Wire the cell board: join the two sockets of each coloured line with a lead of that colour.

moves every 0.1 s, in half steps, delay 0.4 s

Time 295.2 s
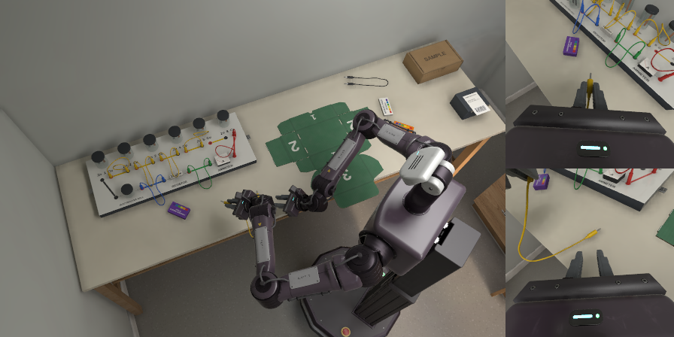C563 R521927422430564532541500591026e608849467 L471911413432566533539495592011e508845312

R525498524 L526498523 B501516500
R525498524 L526498523 B501516500
R526498523 L523498522 B501516500
R525500524 L522498524 B501516500
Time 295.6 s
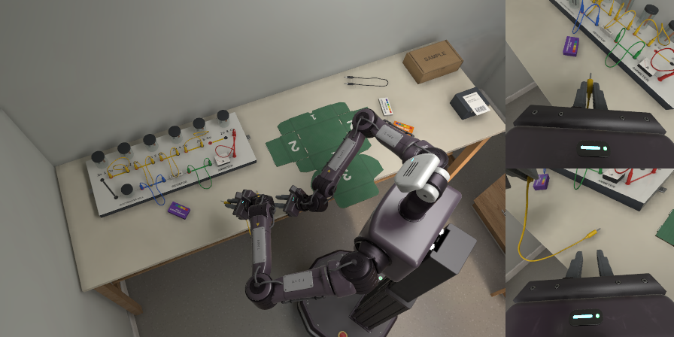C563 R521927422430564532541500591026e606845466 L471911414432566533539495592011e504848312

R523500522 L525498524 B501516500
R522498524 L525498521 B501515500
R522498521 L522498521 B501515500
R521500519 L522498521 B501514500
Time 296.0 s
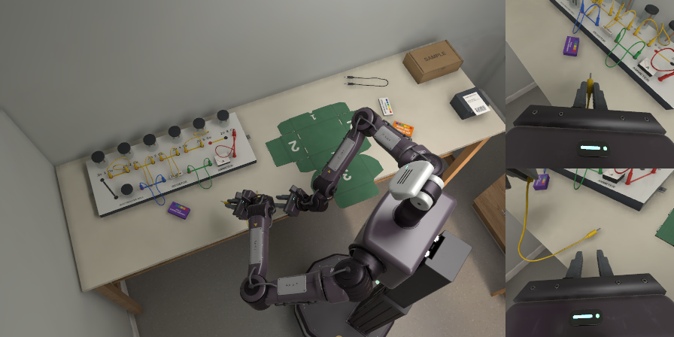C563 R521927422430564532541500591026e605842464 L471911414432566533539495592011e501850312

R518500519 L521498519 B501513500
R518498516 L518498516 B501512501
R518498516 L517498515 B501511500
R517498515 L516498513 B501510500
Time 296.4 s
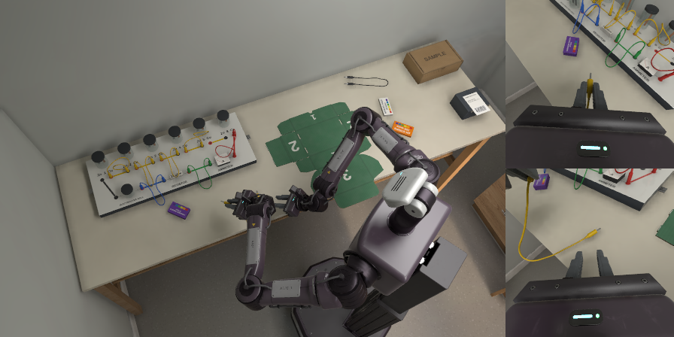C563 R521927422430564532541500591026e603837461 L471912414432566533539495592011e497853312

R514500511 L514498511 B501509500
R512500511 L513498510 B500508500
R510498510 L512498508 B500506500
R511498507 L511496507 B500505500
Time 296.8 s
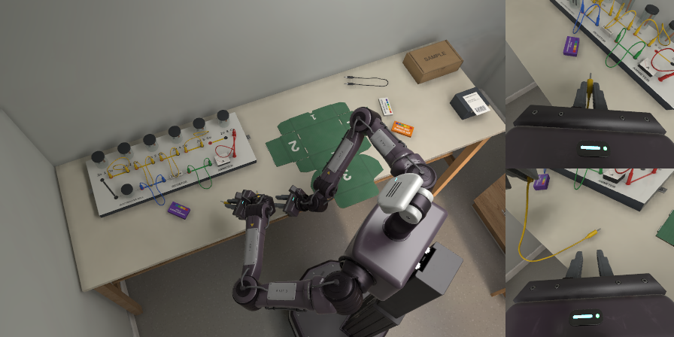C563 R521927422430564532541500591026e601834460 L471912414432566533539495592011e495855312

L507496505 B501504500
R504500502
L502500499
hold
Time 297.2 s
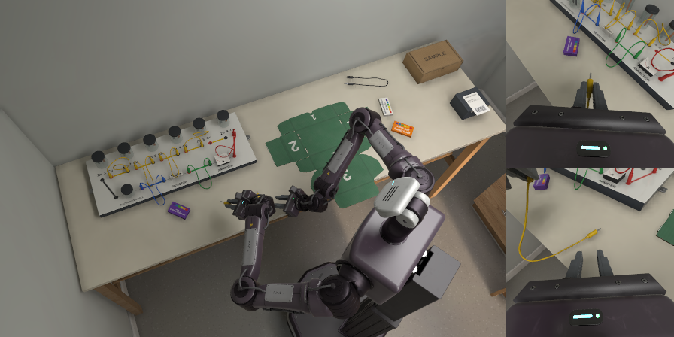C563 R521927422430564532541500591026e600831458 L471911413432566533539495592011e493856312

hold
hold
R502498499
hold
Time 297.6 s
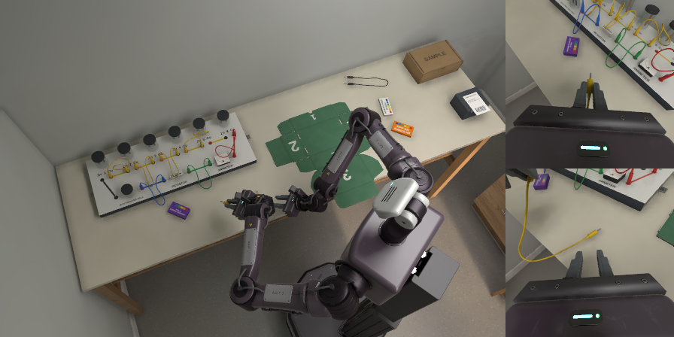C563 R520927422430564532541500591026e600831458 L471912414432566533539495592011e493856312

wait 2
L496498488503506497500
L485498479507512492500
L475498466511518486500
L470498460515522483500
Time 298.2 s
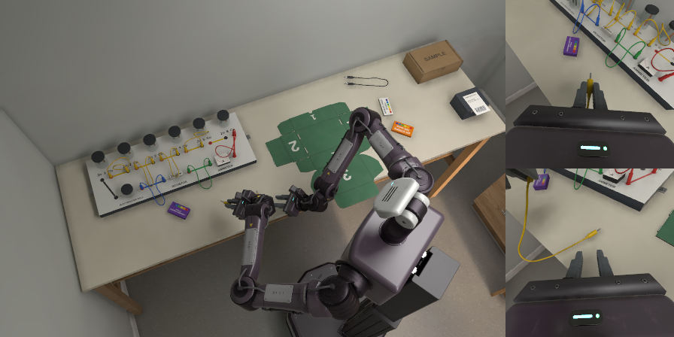C563 R520927422430564532541500591026e600831458 L471912414432566533539495592011e493856312

L480498470511516488500
L494496487
L502498499500502500500
hold
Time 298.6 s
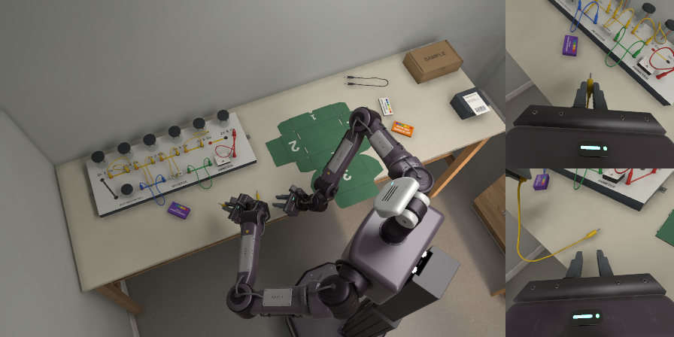C563 R520927422430564532541500591026e600831458 L467912408441568543548486587011e488848298

hold
hold
hold
hold
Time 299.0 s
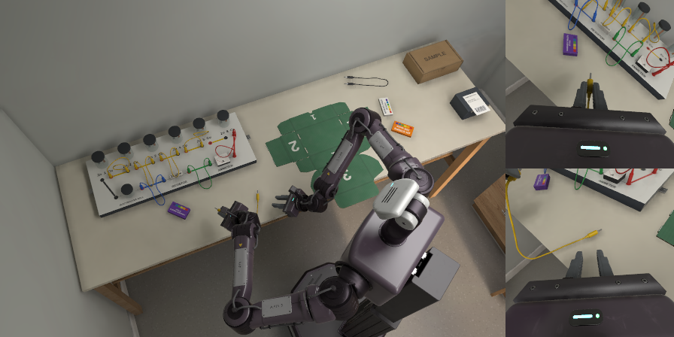C563 R520927422430564532541500591026e600831458 L465911406446568549552482583011e488847295

L503498497
L502500496
hold
L502498499
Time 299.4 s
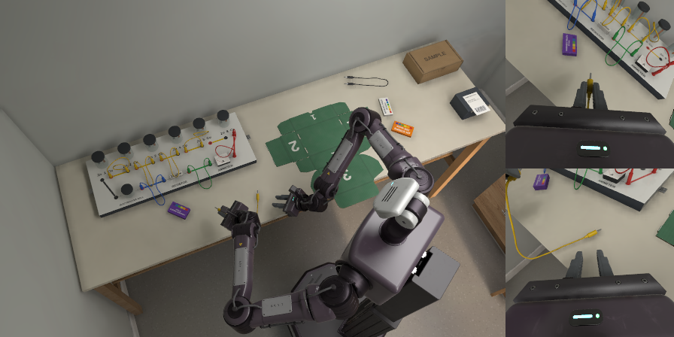C563 R520927422430564532541500591026e600831458 L465911406446568549552482584011e488847295

hold
hold
R488504507492506496500
R471510518481512492500
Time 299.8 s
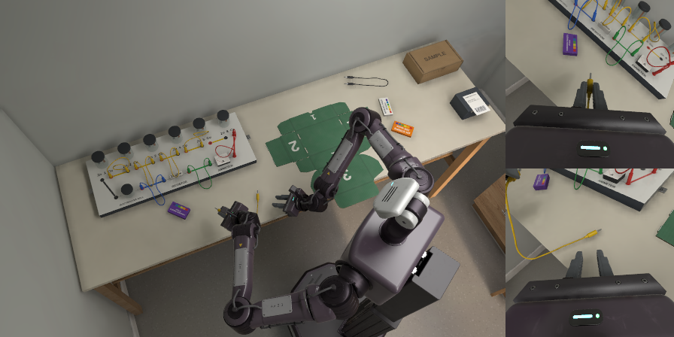C563 R520927422430564532541500591026e600831458 L465912405446569549552482584011e488847294

R454514532470522488500
R439518542462532485500
R434520546457540478500e464538475
R438512535452548472500
R451500522451558468500
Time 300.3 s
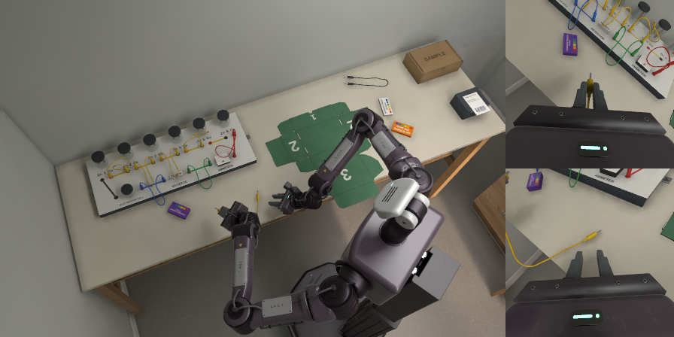C563 R514929426437572529550509586026e604838458 L465911405446569549552482584011e488847294

R471490506454564465500
R493480488460566463500
R519468472466564461500e416482437
R531466465475556463500e430466446
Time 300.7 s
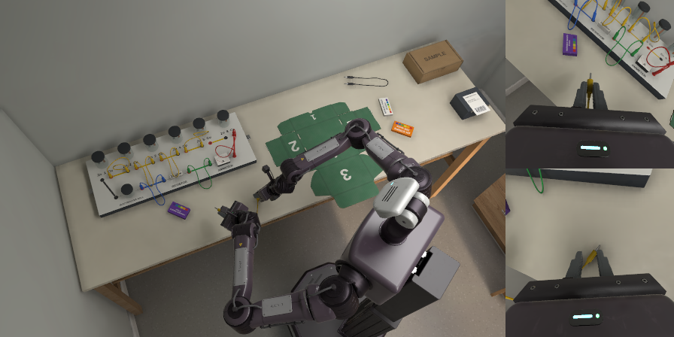C563 R500932434462591518580523555026e593846450 L465912406446569549552482584011e488847294

R525474477488538476500e451470462
R515486490496518488500e475482479
R509494498498506494500
R506498501
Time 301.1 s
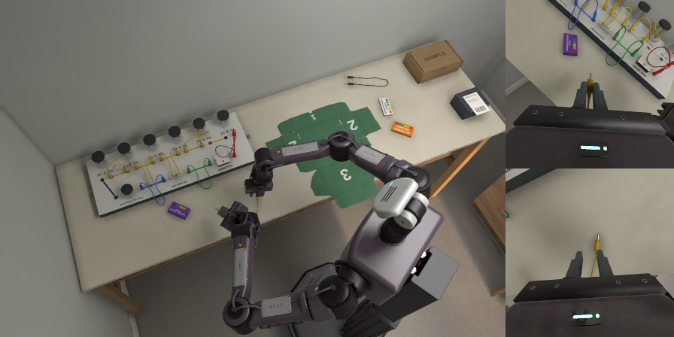C563 R501927429494600502600506507026e576842438 L465912405446569549552482584011e488847294

hold
hold
R503504507
R504512515501496502500e497498497
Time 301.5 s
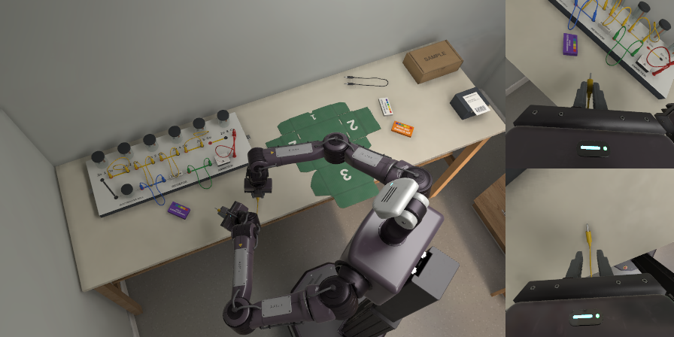C563 R502925427500600500600500498026e573840436 L465912405446569549552482584011e488847294

R506530521500494503500e496498498
R506546526498494501500
R505552519
R504550505
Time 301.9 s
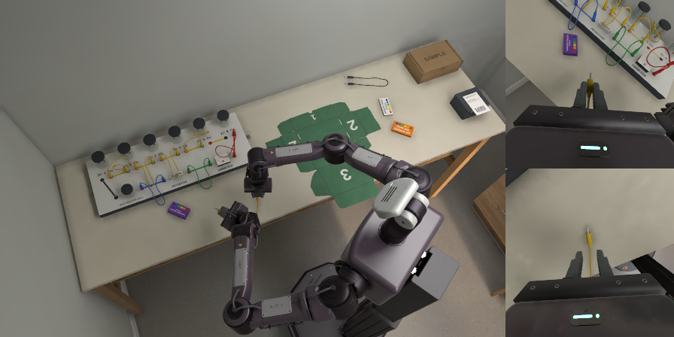C563 R502927429500600500600500499026e573840436 L465912405446569549552482584011e488847294

R503534497
R504516499501500502473
hold
R506500498
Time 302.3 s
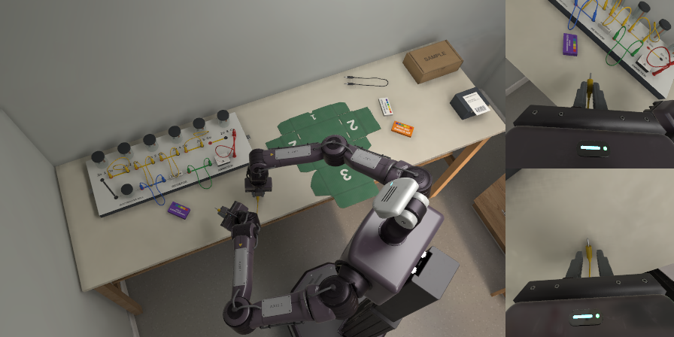C563 R503938433500600499600500502026e572843433 L465912405446569549552482584011e488847294

hold
R502500499500500500500
hold
R504498499
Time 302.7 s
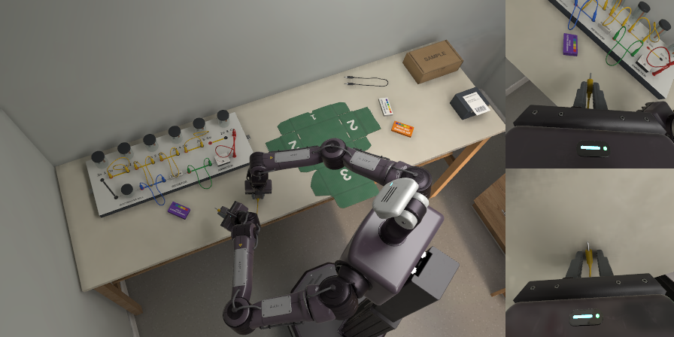C563 R503940433500600500600500502012e572844433 L465911405446568549552482584011e488847294

R506490501
R506480501500498500500
R503474500500486500500
R500476503500470500500
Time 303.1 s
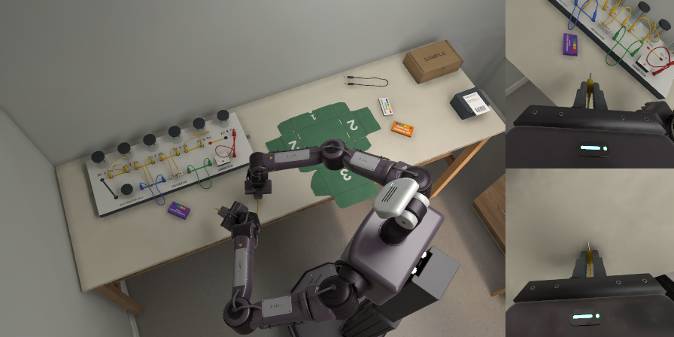C563 R503940433500600500600500502011e572844432 L465912405446569549552482584011e488847294

R495486507500440500500
R490498510500416500500
R487510513500410500500
R490520510500418500500
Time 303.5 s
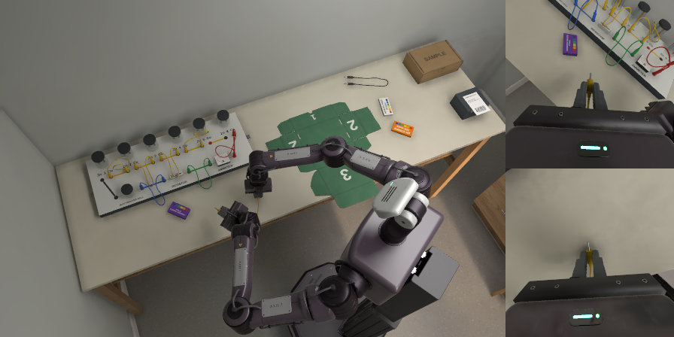C563 R502936433500600500599500514011e572842434 L465911405446569549552482584011e488847294

R497518505500448503500
R504510502500476503510
R507504502500492500504
hold
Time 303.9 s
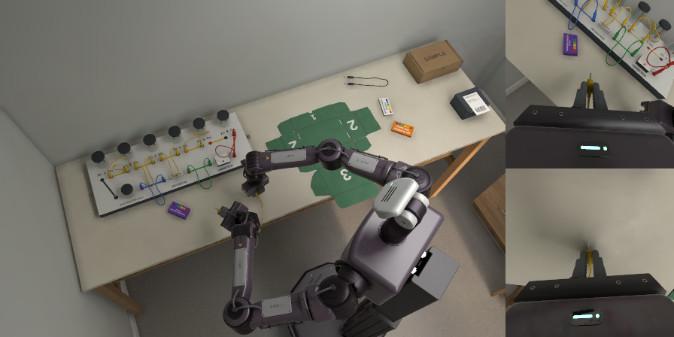C563 R499938436501600500571500571011e567840427 L464912405446569549552482584011e488847294

hold
hold
hold
R509498498501500502500
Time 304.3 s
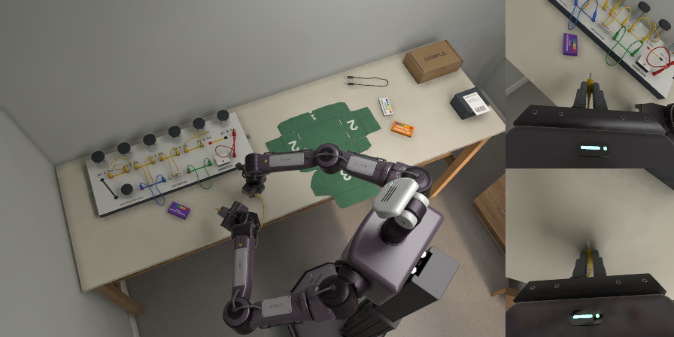C563 R498940436500600500563500578011e566841426 L465911405446569549552482584011e488847294

R507498499506500508500
R506498501511500514500
R506498501519500523500
R506498501526500533500e559516563
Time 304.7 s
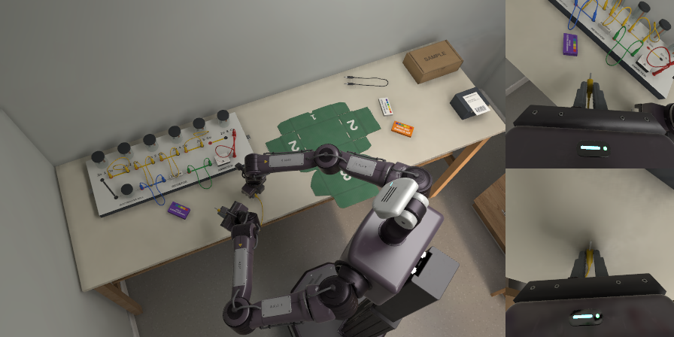C563 R499940436500600500563500578015e567841426 L464912405446569549552482584011e488847294

R504496502529500539500e565530555
R501496502534500545500
R498496501542500551500
R502496499542500551500
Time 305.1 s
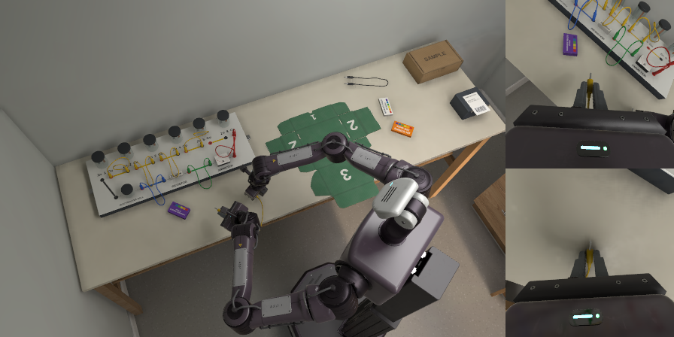C563 R499940436482597515563499578015e578841440 L465911405446569549552482583011e488847294

R503496497535500543500
R504498499521500526500
R503498500510500512493
R501498502504498505493
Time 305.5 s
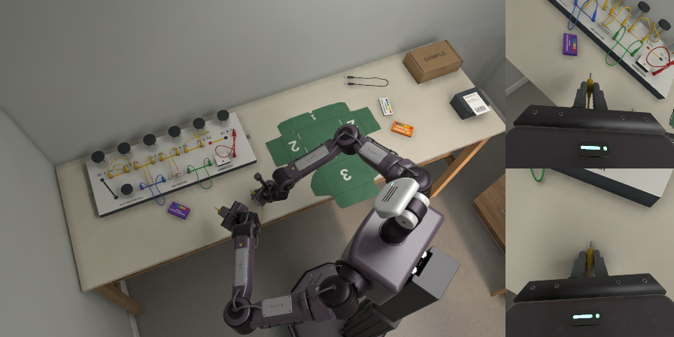C563 R498938436450576541563500578015e588845448 L465911405446568549552482584011e488847294

R501500502501498502493
R503500500500500500500
R502500499500500500494
R502500499500500500494
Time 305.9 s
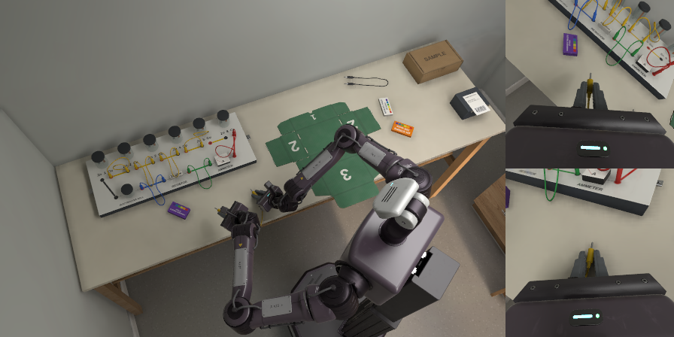C563 R499938436440564548563500578015e587844448 L465912405446569549552482584011e488847294

R502500499500500500494
hold
hold
hold
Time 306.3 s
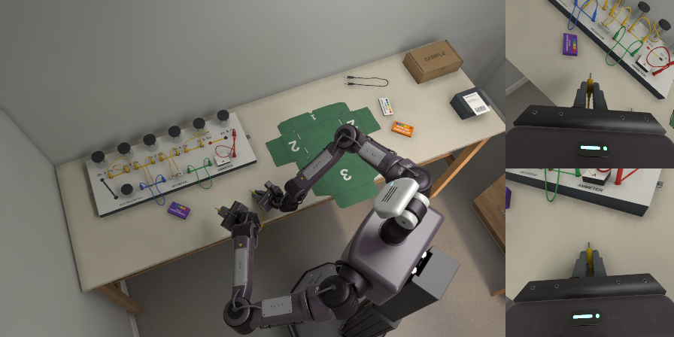C563 R499938436440564548563500578011e587844448 L465911405446568549552482584011e488847294

R502488499
R502472499
R501440502
R504418502497502503500 L504496502502498499500
R507420502485514510500 L505494509511488488500
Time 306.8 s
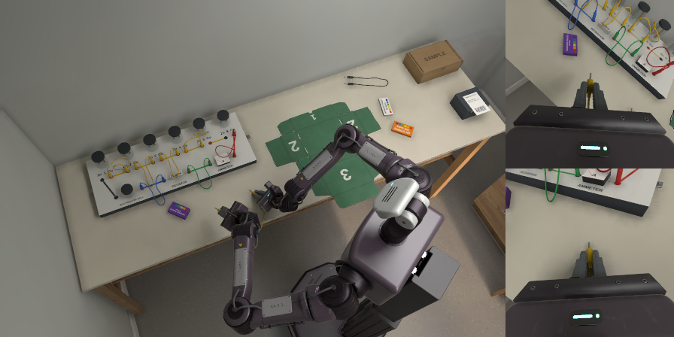C563 R499937436440564548563500578011e588844448 L465912405446569549552482584011e488847294

R510438502470528520500 L505492519521478475500
R513454507453544531500 L506486536531466462500
R516464510438558540500 L505482550539454453500
R520470512432564543500 L506480555541450446500
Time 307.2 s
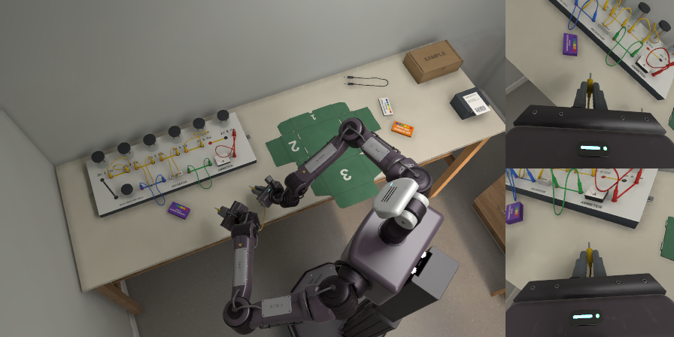C563 R499922436440565547566506575011e594840453 L465911406447569549548476585011e488848295

R520470512433566541500e556544499 L506478555540448444500
R520470509432568540500 L506478555539446443500
R519470508431568538500 L506480555536446443500
R520470509432568537500 L507480553535446441500
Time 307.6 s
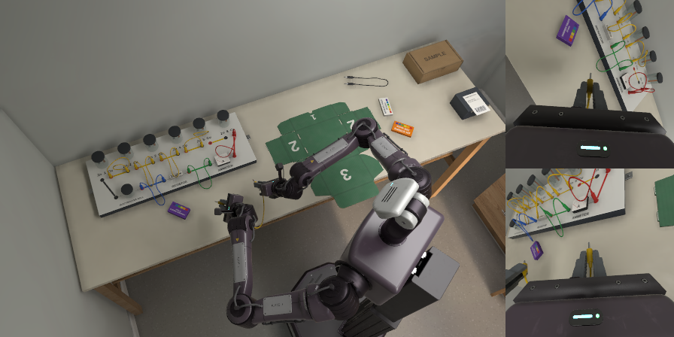C563 R502914438440568542580552530011e608849456 L465908416455572553506443582011e491855301

R518468509434570536500 L507478553532446441500
R518468509432572534500e522550470 L506478555529446440500
R519468510431572533500e514548466 L506480555526446440500
R519468510431572530500 L504480553525444439500
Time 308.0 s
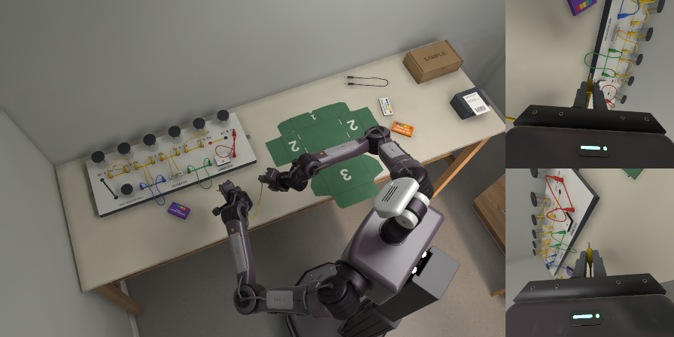C563 R507907440440571536558570458011e620860453 L466904429466575557447435554011e497863312

R518470509433572529500 L506478552523444440500
R516472507438568525500 L505480545519450444500
R512476506447558520500 L505484535513458453500
R507486502469536512500 L502490519507474471500
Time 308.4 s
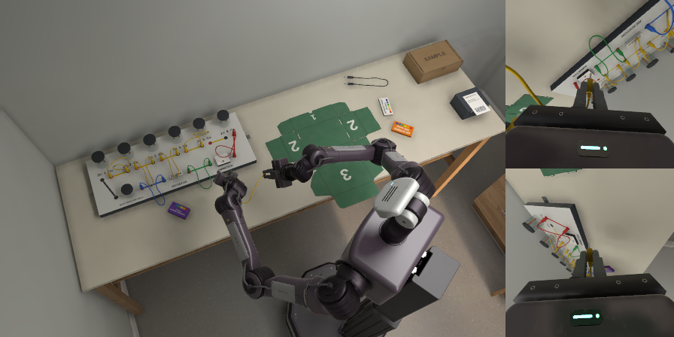C563 R511901443441575530504540409011e624872444 L467899442477576560407464510011e504866327

R504494499488516504500 L502494506504488489500
L502496499503496497500
R500496497
hold
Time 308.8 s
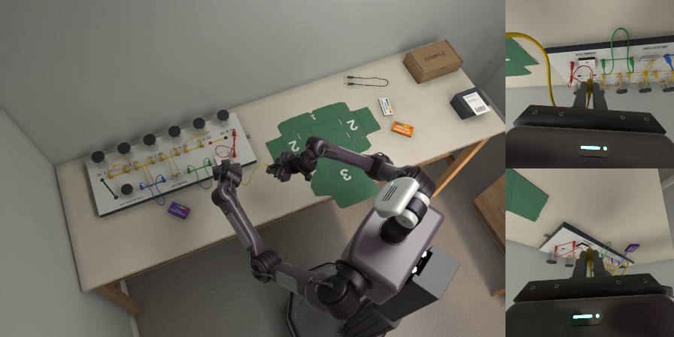C563 R513897445441577526462502408011e621881434 L468897450485577562402498478011e509865338

hold
L500498497
hold
R500496497 L499496496
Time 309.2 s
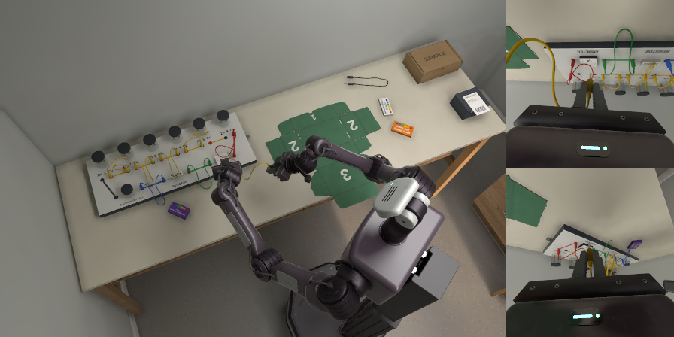C563 R513896444441577526459500409011e620881434 L468896450485576563403500476011e509866338

R501496494
hold
hold
hold
B502499500
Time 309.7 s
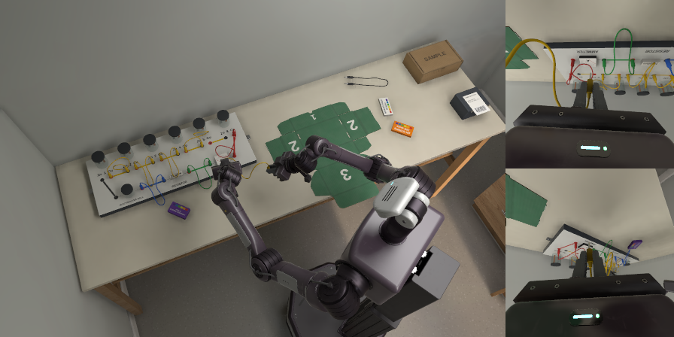C563 R513896444441577526460500409011e620881434 L468896450484576563403499476011e509865338

B508496500
L502498499499500498500 B517491500
B525486500
L498504507 B532482500
